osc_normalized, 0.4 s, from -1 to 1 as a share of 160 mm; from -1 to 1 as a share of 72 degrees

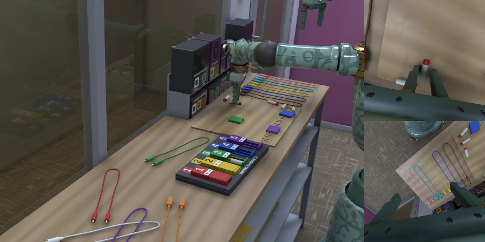R 480 -185 1109, 0 0 -100, 19 98 0, 110. L 605 174 832, 0 0 -100, -36 93 0, 26. Base. Camera -379 1810 1555, 56 -73 -40, -78 -62 4

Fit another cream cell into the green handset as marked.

[0.000, 0.000, 0.000, 0.000, 0.000, 0.000, -1.00, 0.003, -0.001, -0.039, 0.000, 0.002, 0.002, 0.53, 0.000, 0.000, 0.000]
